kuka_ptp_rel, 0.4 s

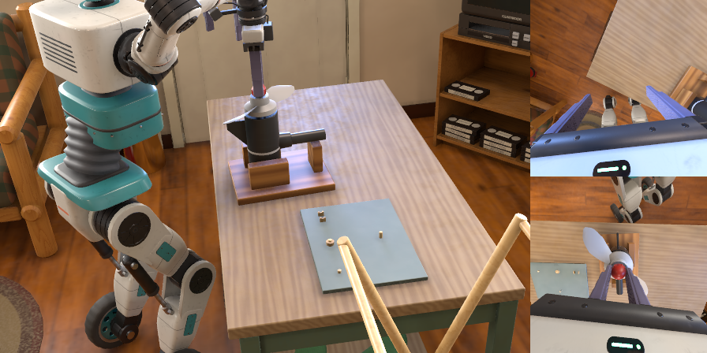R joints 28 131 -12 132 131 -80 67, 253 -368 265, 0 0 -100, 68 73 0, 32. L joints 114 9 -91 80 113 -96 73, 441 -11 280, 0 0 -100, 0 -100 0, 128. Torso joints 328. Base. Camera -700 -1515 924, 54 66 -52, 74 -67 -8

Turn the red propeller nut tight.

R: PTP_REL {A1 -0.05, A2 0.51, A3 -0.22, A4 0.06, A5 0.24, A6 0.44, A7 33.69}
R: GRIP(47.4)
